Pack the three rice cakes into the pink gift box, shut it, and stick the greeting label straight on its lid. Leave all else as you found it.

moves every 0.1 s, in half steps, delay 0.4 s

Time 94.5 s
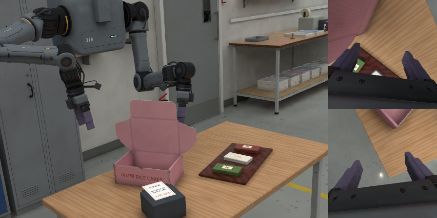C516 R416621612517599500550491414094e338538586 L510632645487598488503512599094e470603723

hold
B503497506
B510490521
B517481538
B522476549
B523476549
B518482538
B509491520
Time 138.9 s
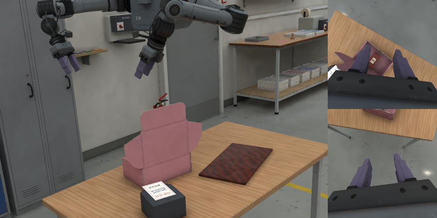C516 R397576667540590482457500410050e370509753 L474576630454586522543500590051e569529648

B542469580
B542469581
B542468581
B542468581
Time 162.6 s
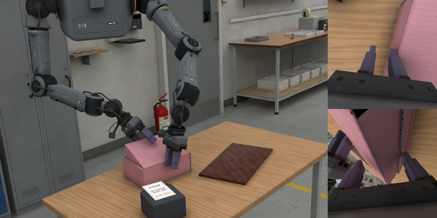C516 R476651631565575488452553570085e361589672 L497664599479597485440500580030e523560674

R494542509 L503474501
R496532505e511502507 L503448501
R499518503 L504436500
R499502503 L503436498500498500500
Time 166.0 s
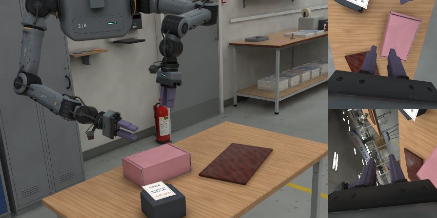C516 R467620583588523458485596522030e348584658 L497601600484598488440500580027e545522670

hold
hold
B503500501
B506501501
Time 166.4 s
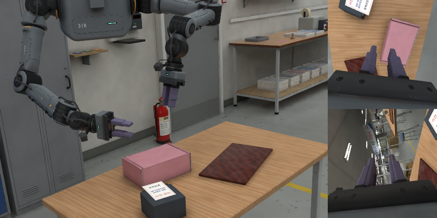C516 R465612568590506456497600507030e351581650 L498601599479597484439500579027e547523673

B506502501
hold
hold
hold
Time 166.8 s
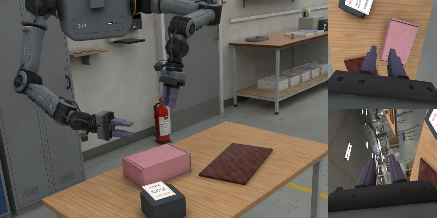C516 R465612569590506456497600507030e352581650 L498601599479597484439500579027e547523673

hold
hold
hold
hold
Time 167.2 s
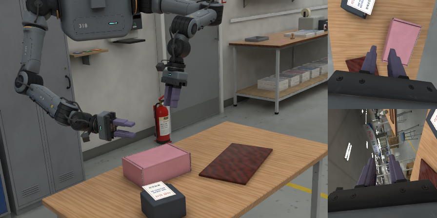C516 R467612567590506456497600507030e353581649 L500601598479597484439500579027e549523672

R500506500e500506500 L500506500e500506500
R500518500e500518500 L500518500e500518500
R500532500e500532500 L500532500e500532500
R500542500e502540499 L500542500e500542500
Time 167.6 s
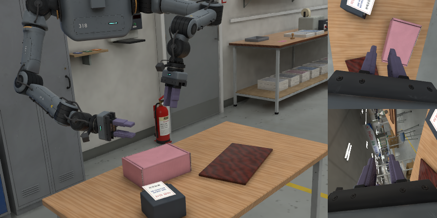C516 R467612567590506456497600507030e353581649 L499601598479597484439500579027e548523672

R500552500e504542500 L500552500e500546500
R500550500e504542500 L500550500e500544500
R500544500e500542500 L501544502e500542500
R500538500e498542501 L500538500e500542500
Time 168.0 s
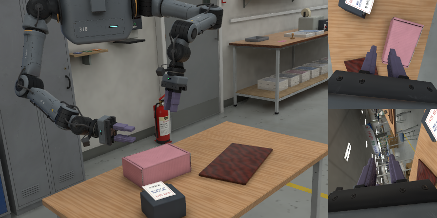C516 R467617567590506456497600507030e353585649 L500606598479597484439500579027e548526672

R500542500e500542500 L500542500e500542500
R500542500e500542500 L498542501e500542500
R500542500e500542500 L500542500e500542500
R500540500e500540500 L500540500e500540500
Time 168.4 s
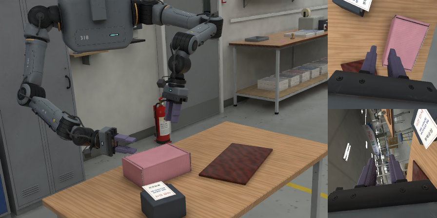C516 R467628567590506456497600507030e353595649 L500617598479597484439500579027e548536672

R500538500e500540500 L500538500e500538500
R500538500e500540500 L500538500e500540500
R500536500e498540501 L500536500e500540500
R500526500e496538500 L500526500e502534499
